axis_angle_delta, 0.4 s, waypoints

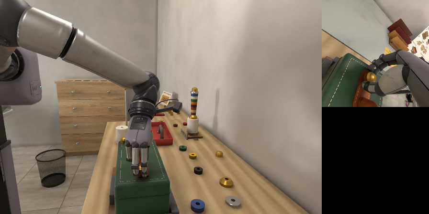R 482 -380 939, 0 1 -100, -29 -96 -1, 25, tips 13 20 104, 21 58 106, 6 57 105, -8 36 48. Base. Camera 451 -782 1168, 17 96 -21, 99 -17 2

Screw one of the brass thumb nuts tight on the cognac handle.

position: -0.1 0.2 0.0; rotation: 0.00 0.00 1.00 59.1; gripper: 2.4; thumb: 0.0 0.1 0.0; index: 0.0 0.0 0.0; middle: 0.0 0.0 0.0; ring: 0.0 0.0 0.2
